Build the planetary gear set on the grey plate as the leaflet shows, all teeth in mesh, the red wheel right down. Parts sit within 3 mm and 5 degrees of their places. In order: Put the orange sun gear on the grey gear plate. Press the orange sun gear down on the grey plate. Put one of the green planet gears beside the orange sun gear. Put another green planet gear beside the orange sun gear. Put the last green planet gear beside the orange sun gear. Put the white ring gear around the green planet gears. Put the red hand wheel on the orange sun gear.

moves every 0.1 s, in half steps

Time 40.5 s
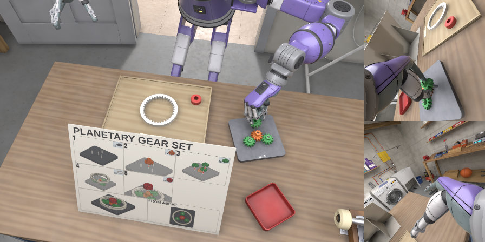C559 R415660437519553418403500477096t515488623i521606624m504606625r487607622e391675532 L560712379516591461593500537013t516473624i515435625m506455565r490457557e629673456

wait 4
L500494500501500502500
L500488500499500504500
L504490501495502510500
L505496503491504518500
L508502504487506525500
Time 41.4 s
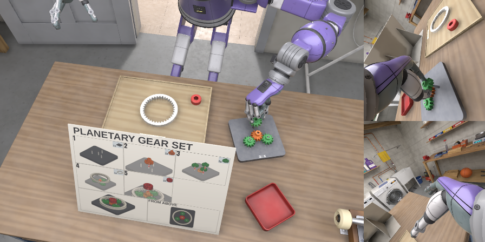C559 R415660437519553418403500477096t515488623i521606624m504606625r487607622e391675532 L561710379509590458593508536013t516473624i515435625m506455565r490457557e630672459

L508504504485508530500
L508506504485506526500t501494499i501506499r500500501
L507504502489504518500t501493498i501507498m500500499
L502502499495502510500t501494499i501506499r500500499
L502500499499500504500t500495499i500505499r500500499
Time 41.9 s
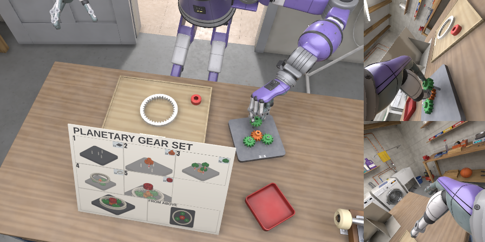C559 R415660437519553418403500477096t515488623i521606624m504606625r487607622e391675532 L561711379490585449591528530013t516473624i515435625m507455564r490457558e634670467

Lm500500501
Lr500500501
Li501505499
L500502500
L500506500500498500500
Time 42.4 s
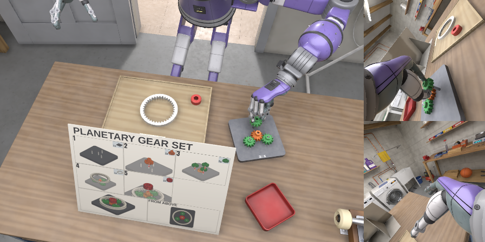C559 R415660437519553418403500477096t515488623i521606624m504606625r487607622e391675532 L562711379490585449591529530013t516474624i515435626m507455565r490457558e634670467

L500508500
L498506501
L498508501
L500510500
L502512499
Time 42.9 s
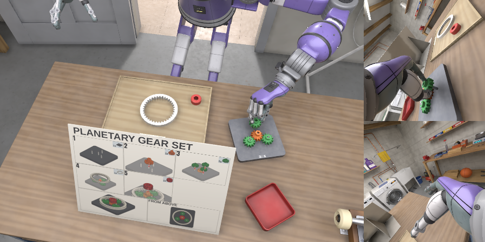C559 R415660437519553418403500477096t515488623i521606624m504606625r487607622e391675532 L561713379491585449591529531013t516474624i515435626m507455565r490457558e634670467

L500512500
L500512500
L500512500
L500512500
L500512500
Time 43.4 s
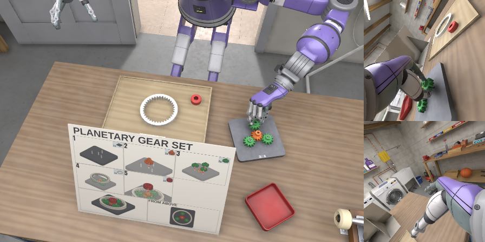C559 R415660437519553418403500477096t515488623i521606624m504606625r487607622e391675532 L561716379490585449591529531013t516474624i515435626m507455565r490457558e634671467

L500512500
L500512500
L500512500
L500510500
L500506500
